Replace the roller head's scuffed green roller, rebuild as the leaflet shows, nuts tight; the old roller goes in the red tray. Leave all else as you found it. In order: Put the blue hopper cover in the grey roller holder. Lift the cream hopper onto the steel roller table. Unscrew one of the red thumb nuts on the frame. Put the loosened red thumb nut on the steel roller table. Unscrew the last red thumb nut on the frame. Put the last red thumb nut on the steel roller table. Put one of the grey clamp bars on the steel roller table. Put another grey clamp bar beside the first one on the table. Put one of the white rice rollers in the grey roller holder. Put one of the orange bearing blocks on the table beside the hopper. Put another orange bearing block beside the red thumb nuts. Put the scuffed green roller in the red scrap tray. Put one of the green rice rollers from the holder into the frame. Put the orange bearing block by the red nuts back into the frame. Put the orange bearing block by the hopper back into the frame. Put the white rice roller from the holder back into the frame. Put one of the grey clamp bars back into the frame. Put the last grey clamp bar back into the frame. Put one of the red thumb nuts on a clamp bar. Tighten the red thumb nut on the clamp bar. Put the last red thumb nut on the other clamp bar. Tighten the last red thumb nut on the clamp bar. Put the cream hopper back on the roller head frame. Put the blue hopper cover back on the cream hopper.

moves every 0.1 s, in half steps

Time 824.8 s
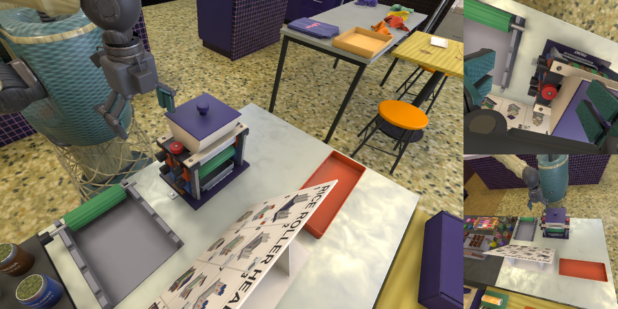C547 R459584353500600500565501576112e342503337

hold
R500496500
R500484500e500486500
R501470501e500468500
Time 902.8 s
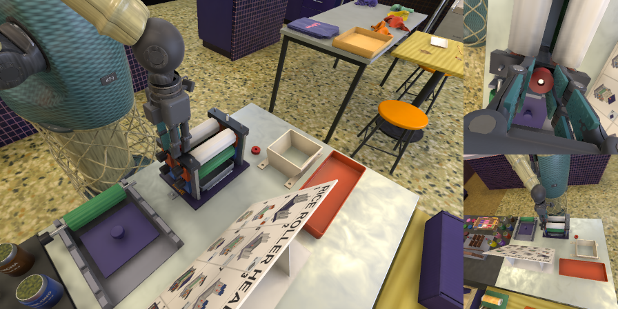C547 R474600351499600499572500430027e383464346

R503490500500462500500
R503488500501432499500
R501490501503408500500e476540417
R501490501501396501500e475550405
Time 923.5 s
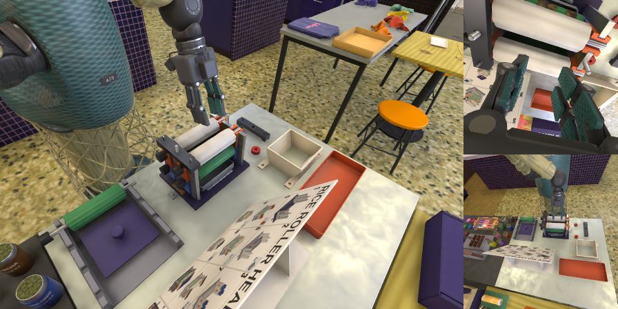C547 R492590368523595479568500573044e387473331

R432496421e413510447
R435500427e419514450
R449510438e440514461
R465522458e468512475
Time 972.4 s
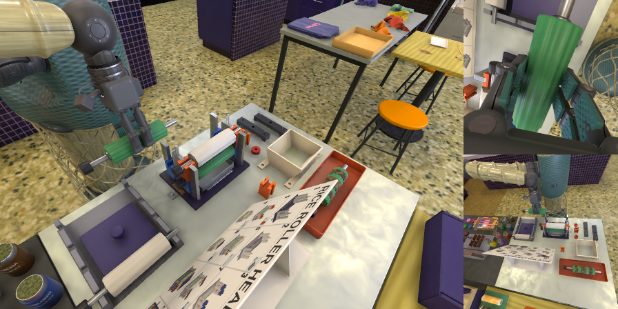C547 R452595350514598485428520567045e354518285

R582470562492500489500e602448540
R584474561492500489500e600450546
R585482563492500489500e602454552
R582494562490500490500e601462553
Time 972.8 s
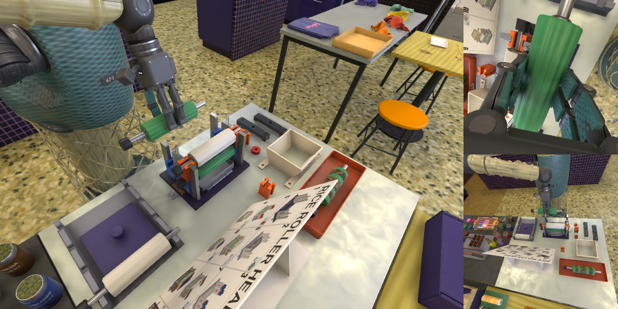C547 R472589366522595478430531565045e377507295

R568524551489500488500e592480544
R552552536490500487500
R528564518493500490500
R510558504496500493500
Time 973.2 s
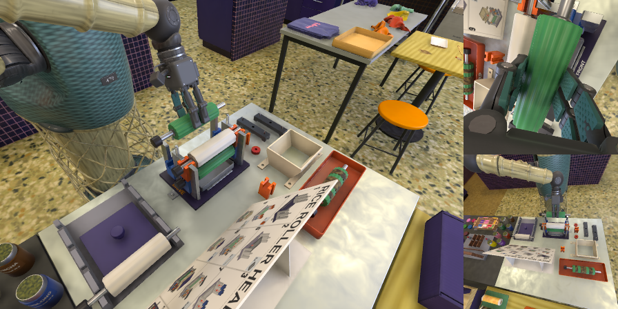C547 R483598374529591472433541562045e394505303

R500534500e516514499
R497512500499500499500e506510494
Re501504499
hold
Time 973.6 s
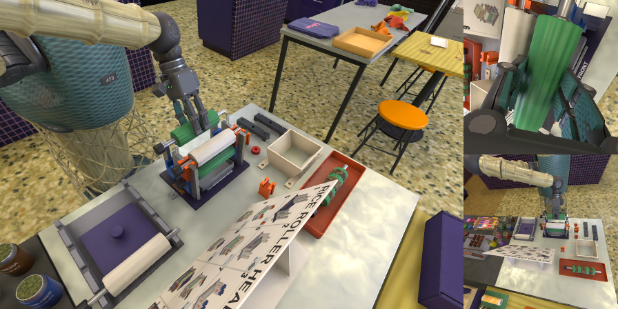C547 R483603374531591471434542562045e397507302

R500498500
R500508500
R500520500
R500528500
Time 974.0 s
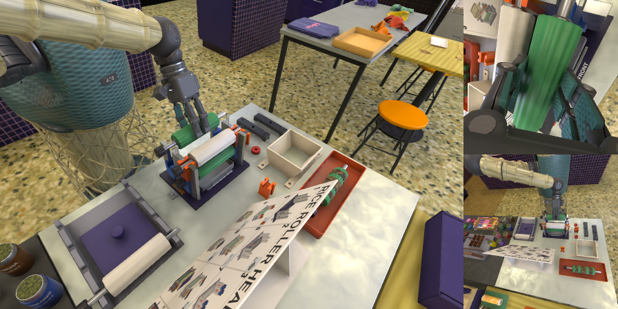C547 R484605374531591471434542562045e398508302

R500534500
R500556500e527528493
R500574500e535540494
R500564500e530534496
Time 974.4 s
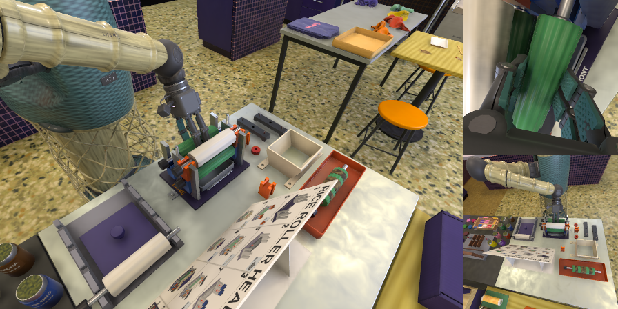C547 R484620374531591471434542562045e403513302

R499540501
R497522503
R499518501
R500508500
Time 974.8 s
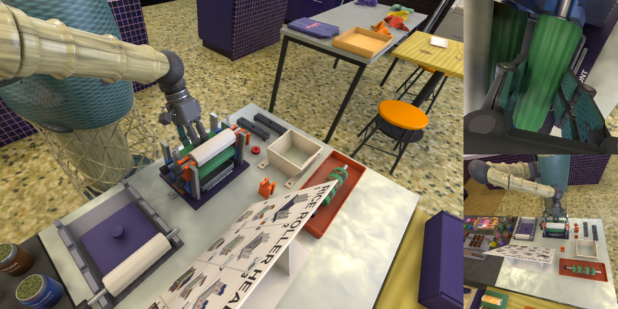C547 R484624374531590470434543562045e407516302

hold
hold
R500506500500500500510
R500506500500500500507
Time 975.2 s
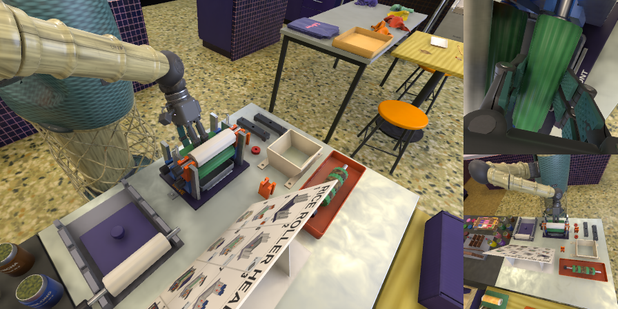C547 R484624374531590470434543562046e407516302

hold
hold
hold
hold
hold
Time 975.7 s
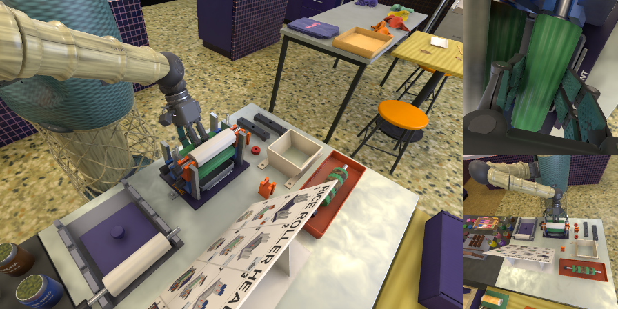C547 R484625374531590470434543562052e407517302

R494484506
R488468511
R486452517e480476502
R484444518501502501492e477472505
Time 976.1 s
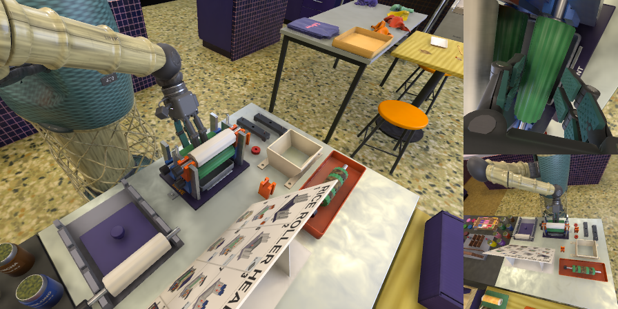C547 R482619376531590470434543562052e404513303

R490438513503514503500e481468510
R498436507506528506500
R511440509508534506500
R521444510508536506500
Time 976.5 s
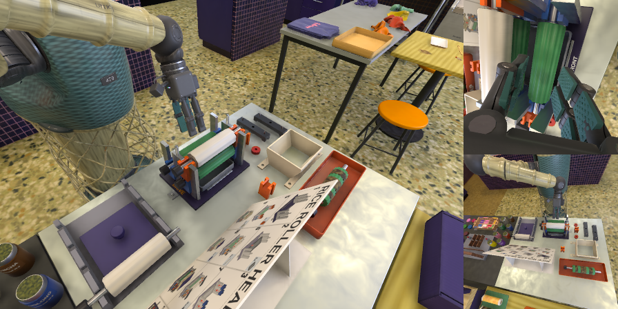C547 R480607378525592470442539571044e401506306

R531454518508536506500e525482529
R542464523508536506500e538490530
R549472528508536506500e545492535
R553476529508534503500e546494536
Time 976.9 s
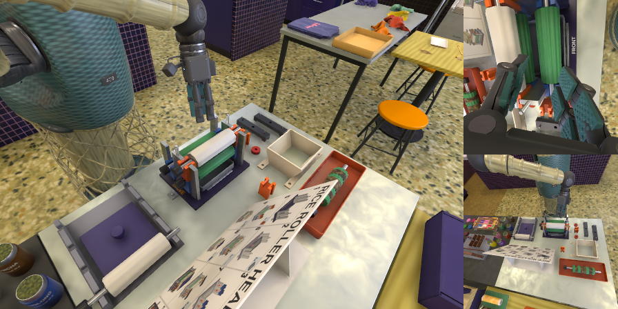C547 R488598382513595471462532587044e408503313

R553480529508534503500e546498533
R555484531510534502500e547500535
R556492532508534500500e545502535
R556494532508536500500e545506535
